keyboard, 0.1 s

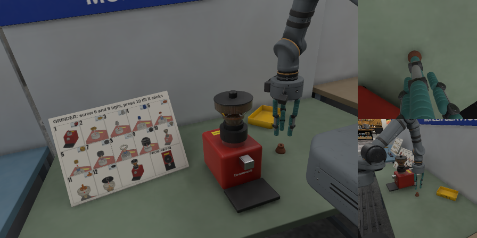R 332 448 727, 1 100 0, 97 -1 24, 35. Base. Camera 542, -5 44 90, 99 12 0

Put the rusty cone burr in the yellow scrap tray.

> f7
